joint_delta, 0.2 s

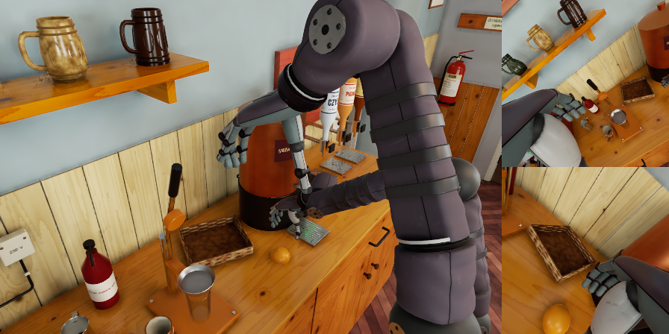R joints -46 19 -45 116 -26 13 23, 613 -237 156, 3 0 -100, 100 2 3, 81, tips 15 -6 140, 21 90 141, 4 90 141, -12 91 136, -27 93 121. L joints -86 17 -53 36 -24 110 17, 381 162 670, 0 0 -100, -100 0 0, 114, tips 15 24 137, 21 -109 141, 4 -109 141, -13 -110 136, -28 -111 118. Torso joints 527. Camera 97 535 953, 57 -65 -51, -75 -66 0

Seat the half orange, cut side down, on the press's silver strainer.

R592571550500522402484501t500500500i500500500m500500500r500500500l500499500 L500500500500500501500500
